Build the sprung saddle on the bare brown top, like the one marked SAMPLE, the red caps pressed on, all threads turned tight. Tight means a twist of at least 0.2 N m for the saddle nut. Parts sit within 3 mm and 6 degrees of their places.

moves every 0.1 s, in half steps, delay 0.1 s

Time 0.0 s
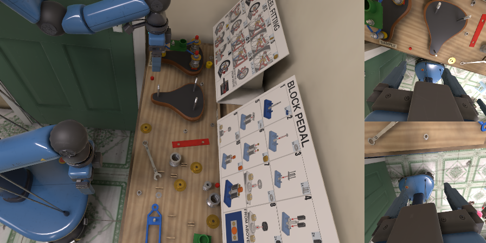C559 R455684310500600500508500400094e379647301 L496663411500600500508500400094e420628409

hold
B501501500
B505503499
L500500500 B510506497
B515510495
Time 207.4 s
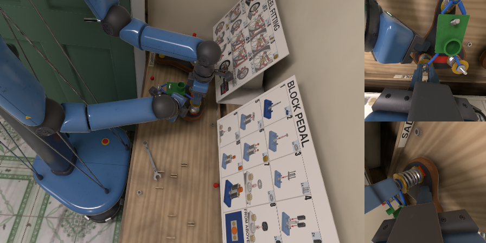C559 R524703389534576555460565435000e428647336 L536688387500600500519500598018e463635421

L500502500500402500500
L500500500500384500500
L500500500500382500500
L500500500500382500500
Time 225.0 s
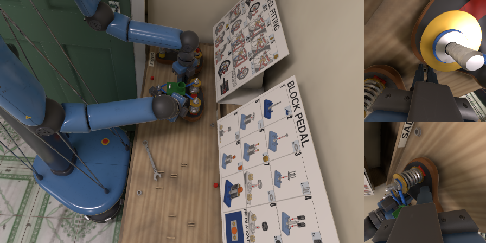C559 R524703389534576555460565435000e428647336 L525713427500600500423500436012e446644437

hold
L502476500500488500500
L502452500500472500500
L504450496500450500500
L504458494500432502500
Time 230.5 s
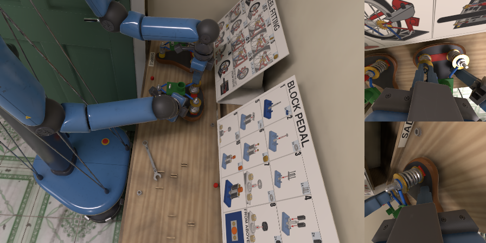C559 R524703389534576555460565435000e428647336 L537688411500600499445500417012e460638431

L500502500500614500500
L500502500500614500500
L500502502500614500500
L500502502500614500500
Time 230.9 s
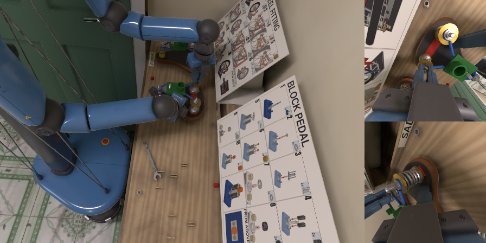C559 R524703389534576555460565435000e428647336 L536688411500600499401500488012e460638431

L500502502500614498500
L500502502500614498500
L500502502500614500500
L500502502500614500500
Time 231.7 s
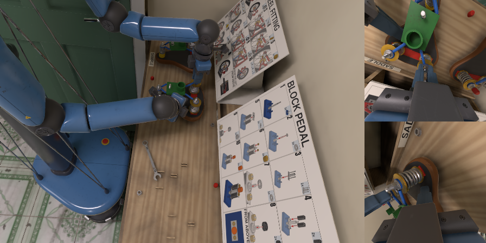C559 R524703389535576555460565435000e428647336 L536688411499600500496500600012e460638431

hold
hold
L500500500500500500500
hold
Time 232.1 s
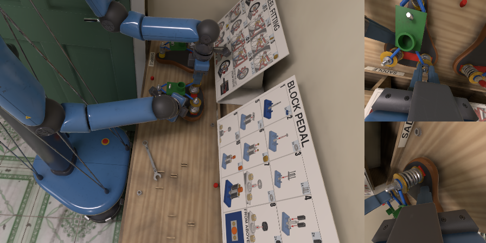C559 R524703389534576555460565435000e428647336 L536688412500600500500500600018e460638431

hold
hold
L502500500500450500500
L502500500500400500500
L502500500500384500500
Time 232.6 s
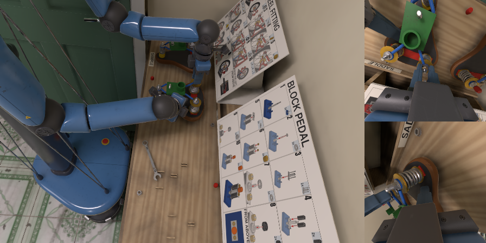C559 R524703389534576555460565435000e428647336 L536688412500600500464500593018e460638431

L500500500500382500500
L500500500500382500500
L500500500500382500500
L500498500500382500500
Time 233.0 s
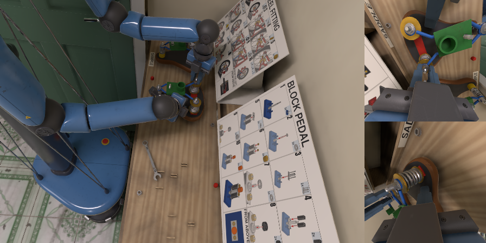C559 R524703389534576555460565435000e428647336 L536688412500600500405500531018e459638431

L500500500500382500500
L502500500500382502500
L502500500500382502500
L502500500500382500500
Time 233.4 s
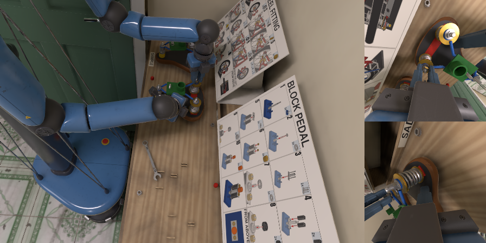C559 R524703389534576555460565435000e428647336 L537688412500600500416500446018e460638431

L500500500500382500500
L500500500500382500500
L500500500500382500500
L500500500500382500500
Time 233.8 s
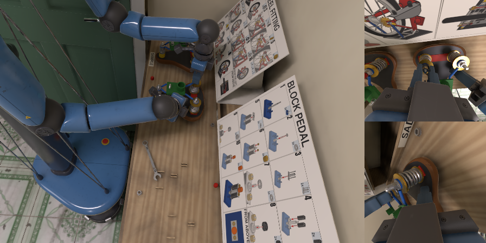C559 R524703389534576555460565435000e428647336 L536688412500600500490500401018e459638431

L500500500500382500500
L500500500500382502500
L500500500500382500500
L502498500500382500500
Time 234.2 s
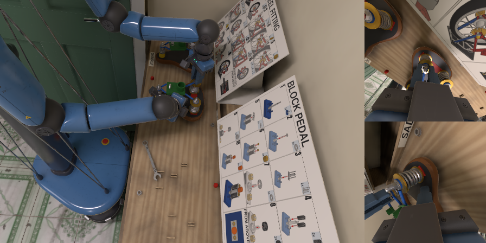C559 R524703389534576555460565435000e428647336 L536688412500600500571500429018e459638431

L502500500500382500500
L502500500500382500500
L500500500500382500500
L500500500500382500500
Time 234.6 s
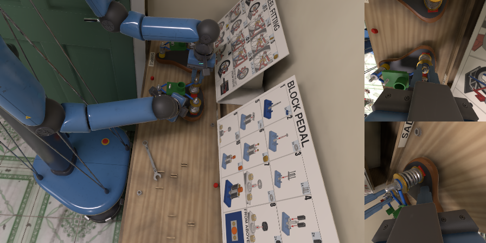C559 R524703389534576555460565435000e428647336 L537688412500600500599500511018e460638431

L500500500500382500500
L500500500500382500500
L500500500500390500489
L500500500500430500500
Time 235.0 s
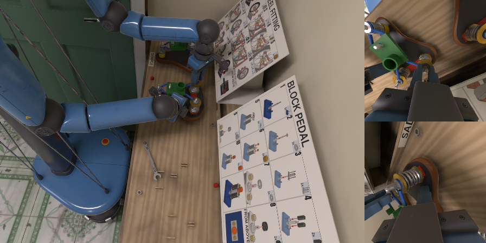C559 R524703389534576555460565435000e428647336 L536688412500600500556500583018e460638431

hold
hold
L502500500500500500500
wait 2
L502500500500550500500
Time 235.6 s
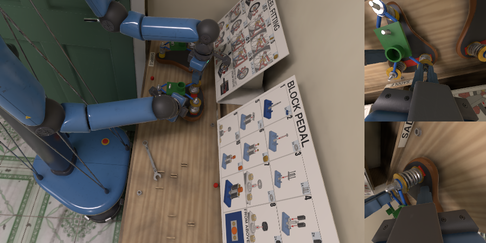C559 R524703389535576555460565435000e428647336 L536688412500600500546500589014e460638431

L502500500500600500500
L502500500500616500500
L500500500500616500500
L500500500500618500500
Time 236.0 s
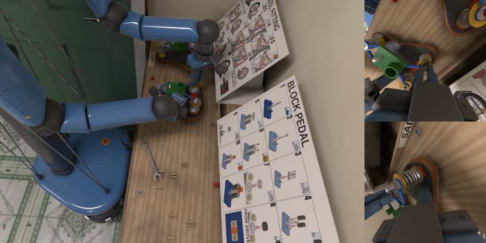C559 R524703389534576555460565435000e428647336 L536688412500600500596500528014e460638431

L500500500500618500500
L500500500500618500500
L500500500500618500500
L500500500500618500500
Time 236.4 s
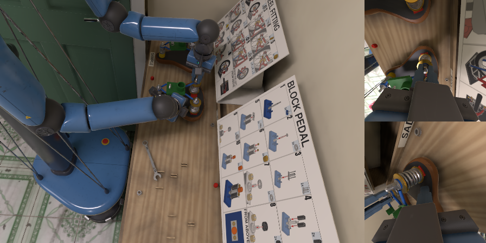C559 R525703389534576555460565435000e428647336 L537688412500600500582500442014e459638431

L500500500500618502500
L500500500500618502500
L500500500500618500500
L500500500500618500500
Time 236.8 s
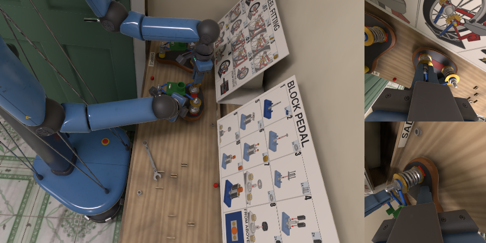C559 R525703389534576555460565435000e428647336 L537688411500600500507500400014e460638431

L500500500500618500500
L500500502500618500500
L500500502500618500500
L500500502500618500500
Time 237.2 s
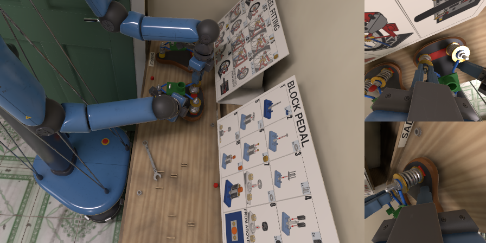C559 R525703389534576555460565435000e428647336 L537688411500600500426500432014e460638431

L500500502500618500500
L500500502500618500500
L500500502500618500500
L500500502500618500500
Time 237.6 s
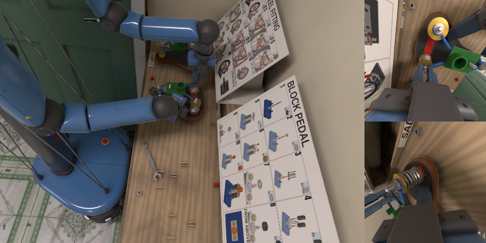C559 R525703389534576555460565435000e428647336 L536688411500600499401500515014e460638431

L500500502500618500500
L500500502500618500500
L500500502500618500500
L502500502500618500500
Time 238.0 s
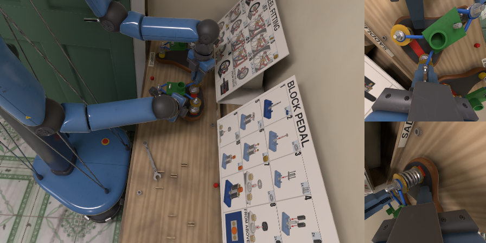C559 R525703389534576555460565435000e428647336 L536688411500600499450500586014e460638431

L502500502500610500510
L502500502500568500504
L502500502502524500500
hold
